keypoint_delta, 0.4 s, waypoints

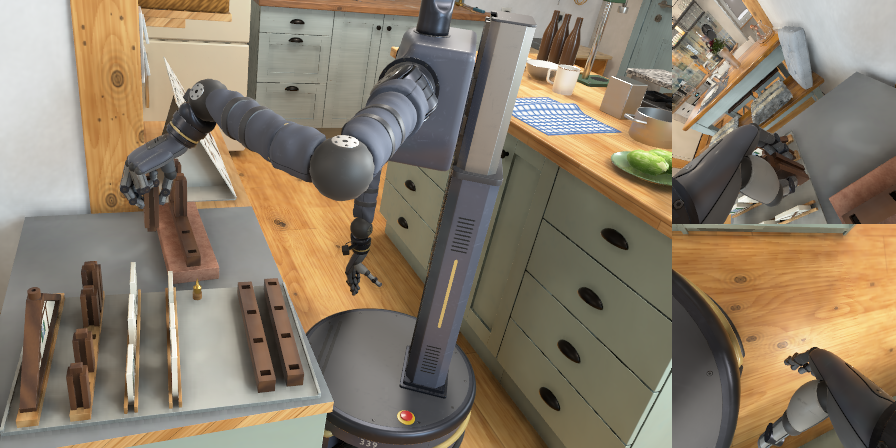R 235 1125 1623, 60 74 -31, -61 67 44, 96, tips 15 -12 123, 21 106 124, 4 106 125, -13 107 122, -28 104 102. L -287 518 967, 0 100 -1, 94 1 33, 20, tips 15 -28 124, 23 -64 125, 6 -63 125, -10 -42 56, -22 -42 51. Base. Camera 1413, 6 48 88, 99 -12 0

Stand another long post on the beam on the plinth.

R500500500 L530518611487501496515501504t503477492i498512496m500511495r500500500l501500500 B500500500
